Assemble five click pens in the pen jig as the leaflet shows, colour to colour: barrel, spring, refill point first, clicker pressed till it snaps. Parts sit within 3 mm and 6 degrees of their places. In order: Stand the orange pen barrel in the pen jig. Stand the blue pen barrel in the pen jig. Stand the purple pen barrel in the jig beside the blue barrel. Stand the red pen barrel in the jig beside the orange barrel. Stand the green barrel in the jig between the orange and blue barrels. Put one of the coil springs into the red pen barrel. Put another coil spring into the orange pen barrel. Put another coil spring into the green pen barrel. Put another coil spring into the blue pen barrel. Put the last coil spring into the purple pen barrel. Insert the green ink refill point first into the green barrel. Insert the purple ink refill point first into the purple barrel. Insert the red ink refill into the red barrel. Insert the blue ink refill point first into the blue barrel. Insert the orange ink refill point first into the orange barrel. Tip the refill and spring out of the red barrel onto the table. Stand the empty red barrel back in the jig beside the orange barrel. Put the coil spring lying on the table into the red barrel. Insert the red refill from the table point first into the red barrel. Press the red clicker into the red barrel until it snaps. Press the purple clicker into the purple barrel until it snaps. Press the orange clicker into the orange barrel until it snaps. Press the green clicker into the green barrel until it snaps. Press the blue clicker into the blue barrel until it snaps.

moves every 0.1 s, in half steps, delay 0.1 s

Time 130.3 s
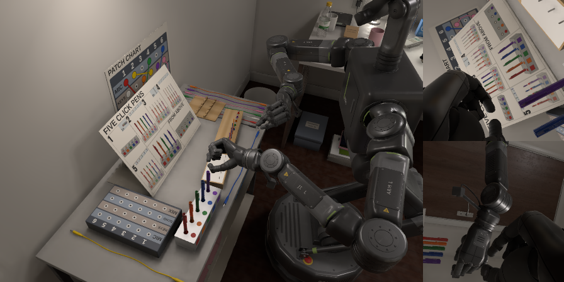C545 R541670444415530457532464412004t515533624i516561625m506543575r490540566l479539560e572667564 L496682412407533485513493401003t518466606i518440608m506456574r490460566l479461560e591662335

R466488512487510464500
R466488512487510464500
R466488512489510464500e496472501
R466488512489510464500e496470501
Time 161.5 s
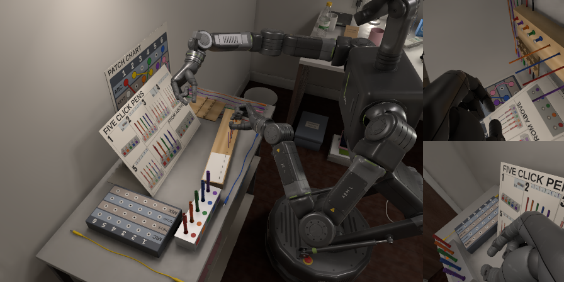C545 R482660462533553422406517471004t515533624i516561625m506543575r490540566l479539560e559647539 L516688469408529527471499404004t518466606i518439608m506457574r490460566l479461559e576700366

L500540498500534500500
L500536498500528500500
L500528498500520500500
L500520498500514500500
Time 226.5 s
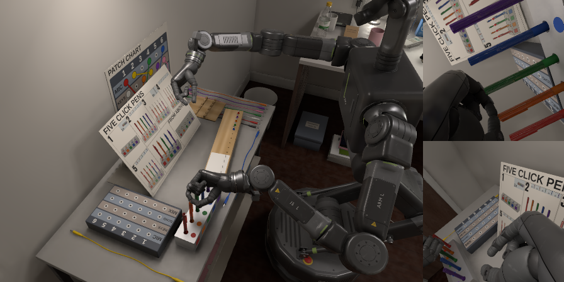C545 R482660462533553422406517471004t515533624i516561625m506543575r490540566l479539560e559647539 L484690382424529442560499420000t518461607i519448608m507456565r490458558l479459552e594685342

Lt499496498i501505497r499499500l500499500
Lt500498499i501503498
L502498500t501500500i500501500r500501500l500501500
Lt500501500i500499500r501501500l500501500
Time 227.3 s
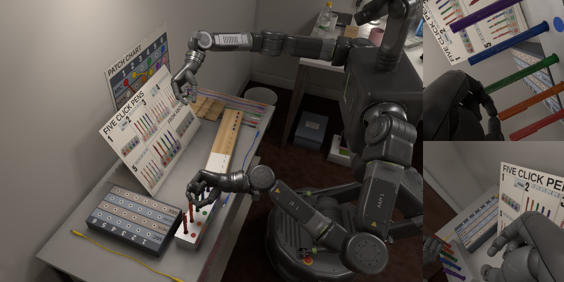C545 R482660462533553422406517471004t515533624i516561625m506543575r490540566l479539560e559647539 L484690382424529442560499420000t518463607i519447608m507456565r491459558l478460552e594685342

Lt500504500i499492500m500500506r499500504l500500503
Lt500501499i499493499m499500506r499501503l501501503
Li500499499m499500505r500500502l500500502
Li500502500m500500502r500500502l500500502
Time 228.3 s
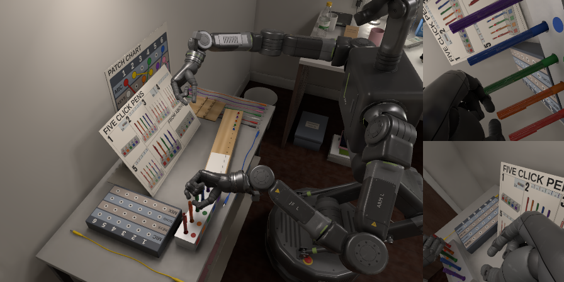C545 R482660462533553422406517471004t515533624i516561625m506543575r490540566l479539560e559647539 L484690382424529442560499420002t518466606i518440608m506457574r490460565l479460559e594685342

L504474503
L502464502
L502466500
L502474500
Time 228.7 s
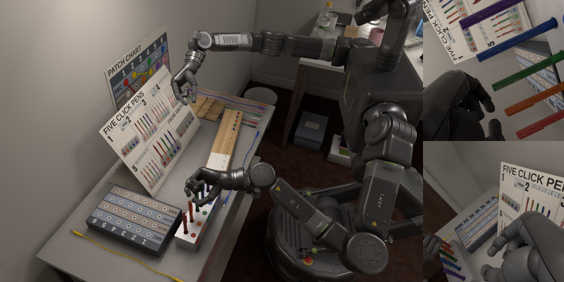C545 R482660462533553422406517471004t515533624i516561625m506543575r490540566l479539560e559647539 L484687382424529442560499420002t518466606i518440608m506457574r490460566l478461560e593684342

L502486500
L502492502
hold
hold
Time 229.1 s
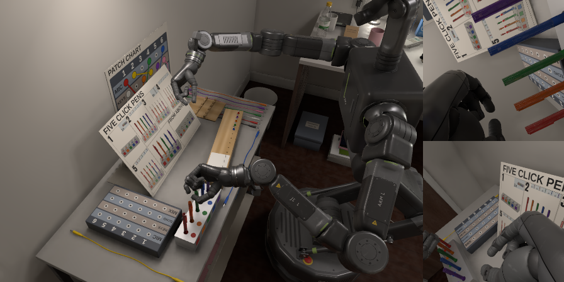C545 R482660462533553422406517471004t515533624i516561625m506543575r490540566l479539560e559647539 L484684382424529442560499420002t518466606i518440608m506457574r490460566l478461560e592682341

hold
Lt500504505i499496506
Lt500516514i497482515
Lt501529518i497466516
Lt498539511i498466508
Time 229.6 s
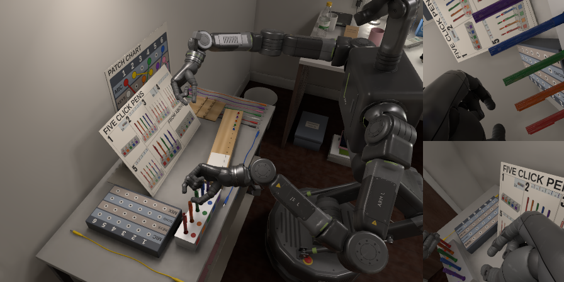C545 R482660462533553422406517471004t515533624i516561625m506543575r490540566l479539560e559647539 L484683382424529442560499420012t518471613i516433617m506457574r490460566l478461560e592682341

Lt499530503i501475500
Lt498516498
hold
Li500499500
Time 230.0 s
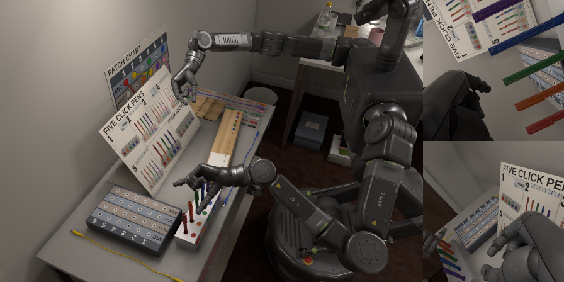C545 R482660462533553422406517471004t515533624i516561625m506543575r490540566l479539560e559647539 L484684382424529442560499420070t516511623i516395624m506457574r490460566l478461560e592682341

Lt499501500
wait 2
Le500524512
Le502550527
Le502568541
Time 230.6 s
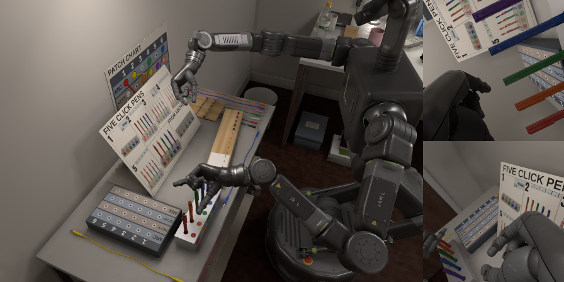C545 R482660462533553422406517471004t515533624i516561625m506543575r490540566l479539560e559647539 L484683382424529442560499420071t515512623i516395624m506457574r490460566l478461560e592684342

Le501574549
Le500574557
Le497572564
Le496568570
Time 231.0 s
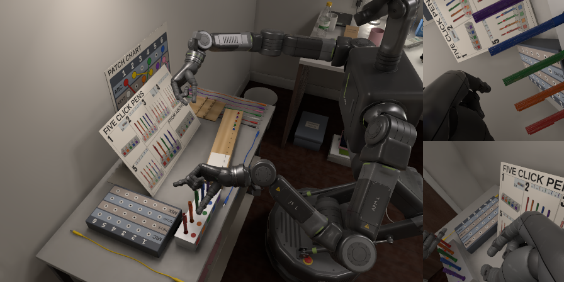C545 R482660462533553422406517471004t515533624i516561625m506543575r490540566l479539560e559647539 L484684382424530442560499420071t515512623i516395624m506457574r490460566l478461560e593697351

Le494564576
Le491560582
Le488554587
Le485548593
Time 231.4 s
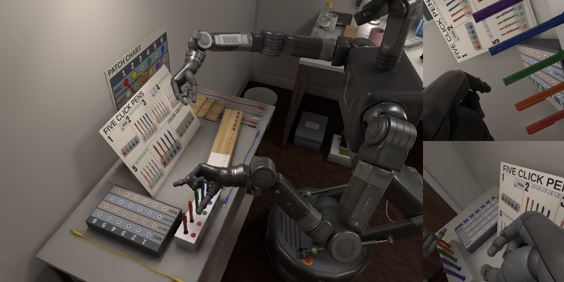C545 R482660462533553422406517471004t515533624i516561625m506543575r490540566l479539560e559647539 L484684382424529442560499420071t515512623i516395624m506457574r490460566l478461560e592710365

Le485540595
Le482532599
Lt500498501i500501500e480526602
L504486501500504502500t500492501i500506501e481512568
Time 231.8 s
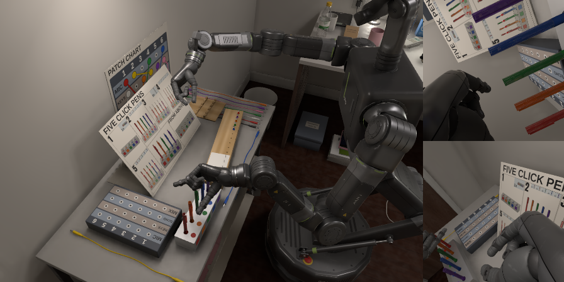C545 R482660462533553422406517471004t515533624i516561625m506543575r490540566l479539560e559647539 L484684382424529442560499420071t515512623i516395624m506457574r490460566l478461560e589719384

L504468501499510504500t500487501i500510501e481496518
L507450495499518506500t499488501i499509500e484484472
L511444491499524508500t500488500i500507499e489478448
L520450485499530510500t500489500i500508499e507482436
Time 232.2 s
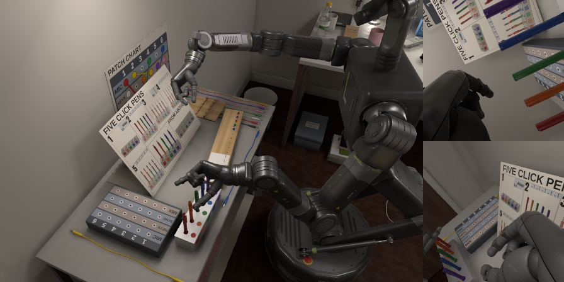C545 R481660462533553422406517471004t515533624i516561625m506543575r490540566l479539560e559647539 L484679382420528447555500416052t515500625i515407626m506457574r490460566l478461560e586719390

L533468480498536512500t500489500i500510500e527488433
L546494472498538512500t500489500i500512500e557500437
L557522463498538512500t500490500i500512500e578510444
L562542458498538512500t500491500i500512500e588514460
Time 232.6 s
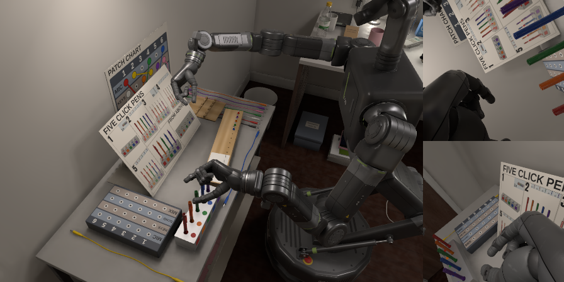C545 R481660462533553422406517471004t515533624i516561625m506543575r490540566l479539560e559647539 L489672379408521467534502406033t515486625i515419626m506457574r490460566l478461560e591717377

L562556458498538512500t500491500i500512500e582514475
L548564462498538514500t500490500i500512500
L526570469498538514500t500490500i500506500
L499574478498536512500t500495500i500504500
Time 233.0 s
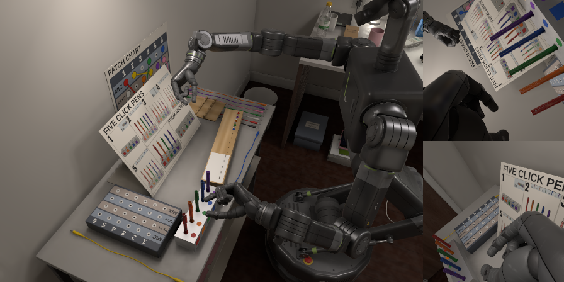C545 R482660462533553422406517471004t515533624i516561625m506543575r490540566l479539560e559647539 L500682372401512492508503400014t515474625i515434626m506457574r490460566l478461560e606719371

L478576487498536512500t500499499i500503499
L464570497499532510500t501495498i501507498m500500498r500500499l501500499
L460560501499528510500t500498500i500501500m500499500r500500501l501500500
L465546503497522508500
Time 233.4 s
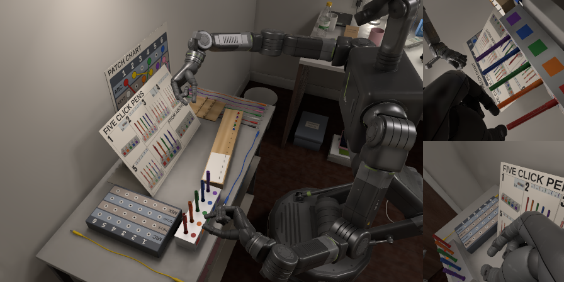C545 R481660462533553422406517471004t515533624i516561625m506543575r490540566l479539560e559647539 L497697369401504516484502401005t515468624i516440625m506457574r490460566l479461559e603718371

L475532503497516506500m500500501r500500501
L486518502500510502500
L496506501500504500500
hold
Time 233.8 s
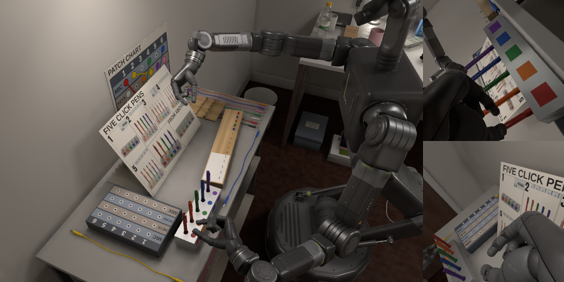C545 R481660462533553422406517471004t515533624i516561625m506543575r490540566l479539560e559647539 L491704370404500528472500404005t515467625i516439626m506456574r490460566l479461560e595715370

hold
hold
L489496505
L479496509
L472494512
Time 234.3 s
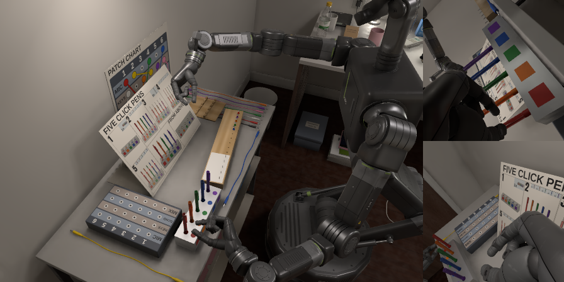C545 R482660462533553422406517471004t515533624i516561625m506543575r490540566l479539560e559647539 L491705370404500528472500404005t515467625i516439626m506456574r490460566l479461560e594714370

L474496511
L479496509
L481498507
L489498507
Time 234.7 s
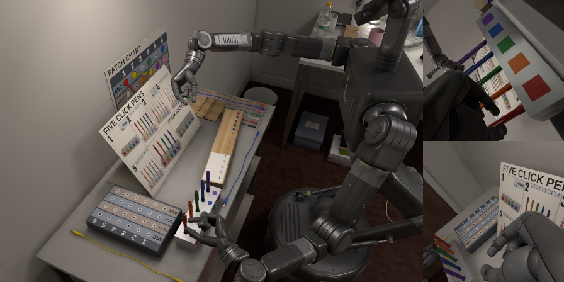C545 R481660462533553422406517471004t515533624i516561625m506543575r490540566l479539560e559647539 L485704372404500528472500404004t515467625i516439626m506456574r490460566l479461560e590712371

hold
hold
hold
L502496500t500494500i501505500
L500496500498500500500
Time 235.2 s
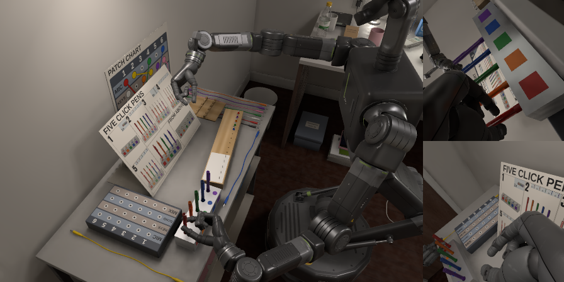C545 R482660462533553422406517471004t515533624i516561625m506543575r490540566l479539560e559647539 L483704373404500528472500404004t515467625i516439626m506456574r490460566l479461560e588712371

Lt500494500i501506500
Lt500497499i500503499r500500499
Lt501494497i501507497m500500497r500500497l500500498
Ll500500497
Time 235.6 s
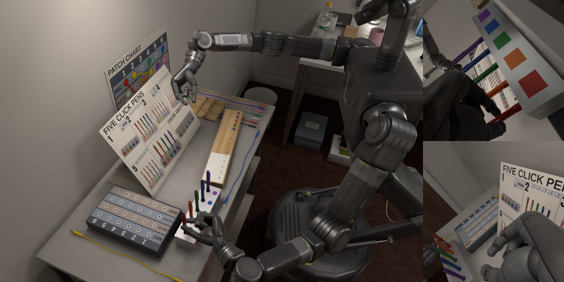C545 R481660462533553422406517471004t515533624i516561625m506543575r490540566l479539560e559647539 L483704373404500528472499404000t515464625i516442627m506456574r490460566l479461560e588712371

Lt500492498i501508498m500500497r500500497
L502494502m500500497r500500497l500500497
L504484503
L504472503m500500497r500499497l500499498
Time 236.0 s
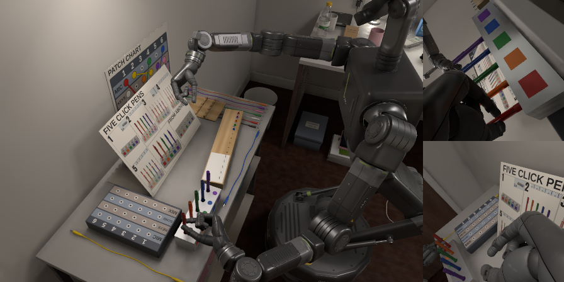C545 R481660462533553422406517471004t515533624i516561625m506543575r490540566l479539560e559647539 L483704373404501528472499404000t515463625i516443626m506456570r490460562l479461556e588712371

L502464500
L502462500
L502462502
L502464502
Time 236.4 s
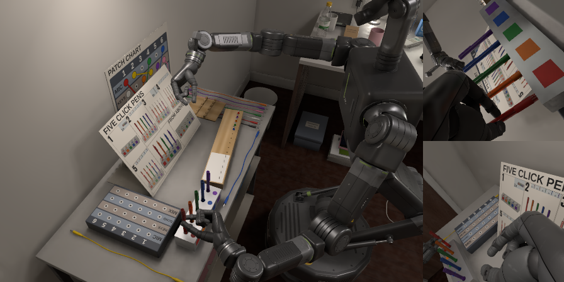C545 R482660462533553422406517471004t515533624i516561625m506543575r490540566l479539560e559647539 L483699372404501528472499404000t515463625i516443626m506456568r490459560l479460554e588711370

L502462502
L504460501502498500500
L508450499506494499500
L510438497510492497500
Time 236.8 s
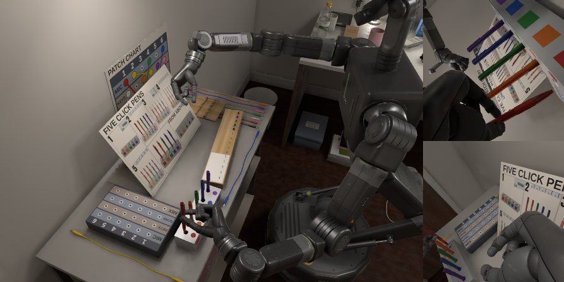C545 R481660462533553422406517471004t515533624i516561625m506543575r490540566l479539560e559647539 L483692373404501528472500404000t514463625i516444626m506456568r490459560l479460554e587710369

L508418499515488494500
L504400503521486491500
L499388510527484492500
L496386518533484492500
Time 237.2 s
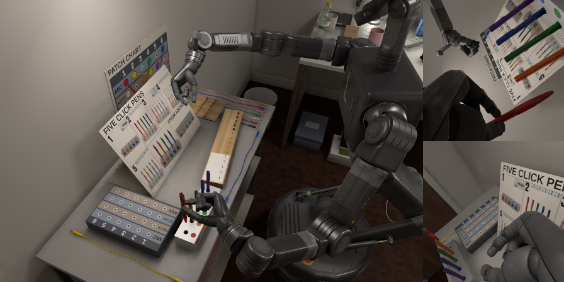C545 R482660462533553422406517471004t515533624i516561625m506543575r490540566l479539560e559647539 L484677372402502521480511403000t514463625i516444626m506456568r490459560l479460554e586709368

L494390525535486493500
L496396528538488491500t502492498m500500499r499499499l500499499
L496404530539490493500
L498412530539492495500
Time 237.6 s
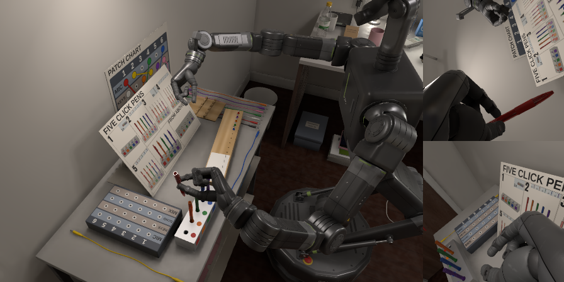C545 R481660462533553422406517471004t515533624i516561625m506543575r490540566l479539560e559647539 L483656375401505512491534406000t515463625i516444626m506456567r490459559l479460554e582706369

L500422532539496495500
L500426532539496495500
L500434532541498496500
L500440532541500496500
